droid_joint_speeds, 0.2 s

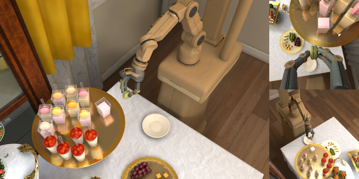R joints 8 20 93 -10 44 78, 480 -52 384, 49 -6 -87, -13 -99 -1, 16, tips 0 -16 122, 10 14 123, -10 15 124. Torso joints 551. Camera 965 372 1242, -48 -38 -79, -63 78 0

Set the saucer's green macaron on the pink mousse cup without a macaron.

[0.14, 0.41, -1.02, -0.20, 0.60, -0.15, 0.99, 0.000, 0.000, 0.000, 0.000, 0.000, 0.000, 0.000, 0.000, 0.000, 0.000]
